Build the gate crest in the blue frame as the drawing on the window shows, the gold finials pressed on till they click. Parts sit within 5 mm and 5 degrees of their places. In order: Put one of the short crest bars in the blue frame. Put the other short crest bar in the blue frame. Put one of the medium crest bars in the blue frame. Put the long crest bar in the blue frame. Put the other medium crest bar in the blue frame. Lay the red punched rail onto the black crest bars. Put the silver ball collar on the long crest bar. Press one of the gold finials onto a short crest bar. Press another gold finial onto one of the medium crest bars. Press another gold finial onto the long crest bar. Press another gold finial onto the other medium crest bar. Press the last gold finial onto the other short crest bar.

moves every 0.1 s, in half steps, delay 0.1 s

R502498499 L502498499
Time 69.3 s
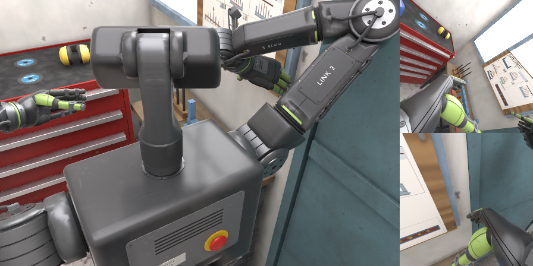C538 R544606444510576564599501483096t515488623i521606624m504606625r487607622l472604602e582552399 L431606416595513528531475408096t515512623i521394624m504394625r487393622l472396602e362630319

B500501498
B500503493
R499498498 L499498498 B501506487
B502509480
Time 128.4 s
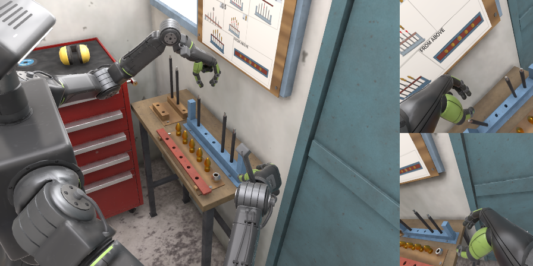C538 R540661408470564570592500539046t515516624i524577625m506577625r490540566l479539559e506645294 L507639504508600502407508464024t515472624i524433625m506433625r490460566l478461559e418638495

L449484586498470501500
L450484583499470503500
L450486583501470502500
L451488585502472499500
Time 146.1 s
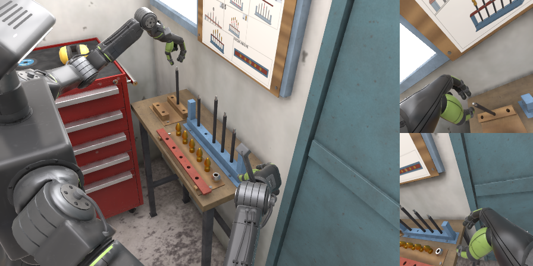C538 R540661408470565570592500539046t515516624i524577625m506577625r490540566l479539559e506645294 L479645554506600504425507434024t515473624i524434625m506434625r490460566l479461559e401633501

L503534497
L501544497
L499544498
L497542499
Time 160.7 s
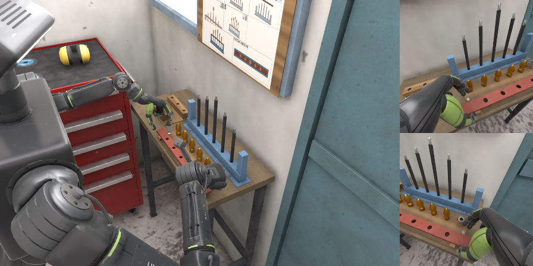C538 R509692430478589540588500547046t515516624i524577625m506577625r490540566l479539559e503664323 L466691506523589460413500451046t515484624i524423626m507423626r490459565l478461559e365659482

R498512496t500503500i500498500m500498500r500500499 L499512498t500496499i500503499m500502499
R500524494497498499500t501511498i499494499m500495498r500500498l500500499 L500524500502500499500t501491499i500505499m500504499r500500499l501500499
R500528494t500505499i500498499m500498499r500500499l500499500 L500526500t500497500i500502500m500502500r500500501l501500500
R500526496t500512498i500494499m500494499r500500498l500500499 L499524498t500495500i500503500m500503500r500500499l500500499
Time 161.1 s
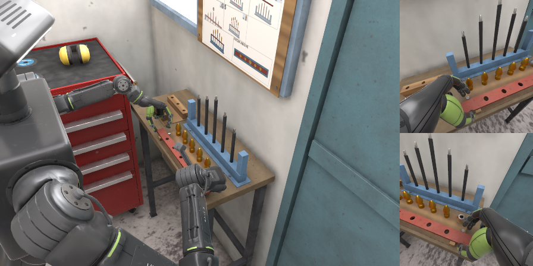C538 R509697430478590539588500548035t516524623i523573625m506573624r490540565l479539559e502665323 L466696507523589461413501451037t515478624i524427625m507426625r490460565l479461559e366661481

R498524496t499496501i501502501m500501501r500500501l500500501 L499522498t500503500i500499500m500499500r500500501l500500501
R498520496i500502501 L499518498t500503500m500499500
R499512498t500492501 L499510498
Rt500497500
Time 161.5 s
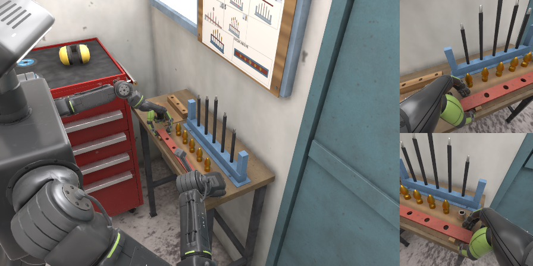C538 R509701430478589539588500548039t515520624i524574625m506574625r490540566l478539560e500666322 L466699507523589461413501451040t515480624i524426625m507426625r490460566l479461560e366662479

Rt500499500
hold
Rt500505500i500495500m500495500 Lt500495500i500504500m500505500
hold
Ri500495500m500495500 Li500504500m500505500
Rt500504500i500495500m500495500 Lt500497500i500504500m500505500
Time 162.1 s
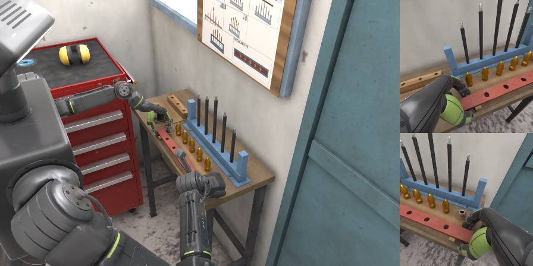C538 R509701430478590539588500548031t515523624i524570626m506570625r490540566l478539560e500666322 L466699507523589461413501451032t515477624i524429625m507430625r490460566l479461560e366662479

Ri500495500m500496500 Lt500497500i500504500m500505500
Rt500504500i500499500m501500500 Lt500502500i500504500m500505500
Rt500503499i500497499m500498499 Li500504500m499500500
Rt501511497i499494498m500495498r500500498l501500498 Lt500496500i500501500m500502500
Rt502518495i499490497m499491497r500500497 Lt501488498i499504499m500505498r500500498l500500498
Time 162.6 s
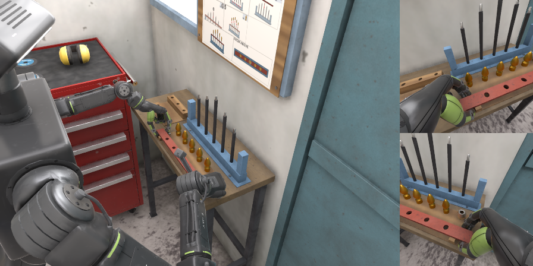C538 R509701430478590539588500548027t515526624i524567626m506568625r490540566l478539560e500666322 L466699507523589461413501451029t515478624i524434625m506434625r490460566l479461560e366662479

Rt502519495i499489497m499491497r500500497l501500497 Lt501481496i499507498m500509497r500500497l501500497
R499494498m500491497r500500497 L499494498t501480494i499509497m499509496r500500497
R499474498m500491497r500500497l501500497 L499474498t501480494i499510497m499511496r500500497l501499497
R501452497i498489497r500500497e519482505 L501450497r500500497
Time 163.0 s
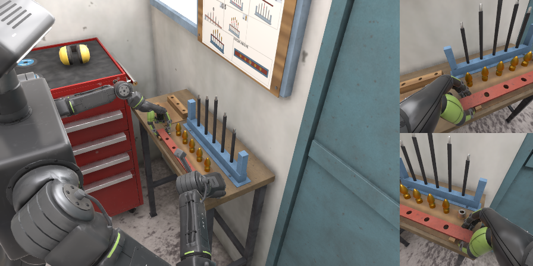C538 R509701430478590539588501548025t515527624i524567625m506566625r490540562l479539556e500666322 L466699507523589460413501451025t515474624i524434625m506435625r490460563l479461557e366662480

R501436497r500500497l500500498 L502436499i499510497r500500497l500500498
R501428497r500500497l500500498 L502428499r500500497l500500498
R506416500 L504414500
R510404504r500501498l500501498 L508402503t502480495r500499497l500499498
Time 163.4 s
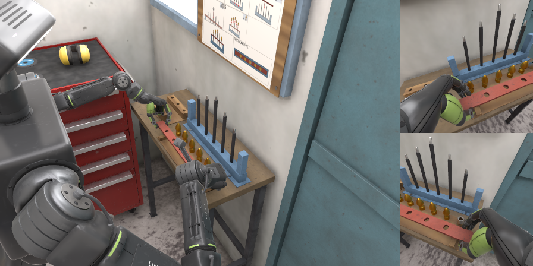C538 R509687430478589539588500548025t515527624i523566625m506566625r491540559l479539553e505661324 L467686507523589461413501451024t515474624i524435625m506435625r490460559l479460554e366657484

R511398506 L509396507
R511398506e534452536 L509396507
R511398506r499501499l500501499e534448536 L509396507r500499499l500499498
R513396505e531448537 L511394506
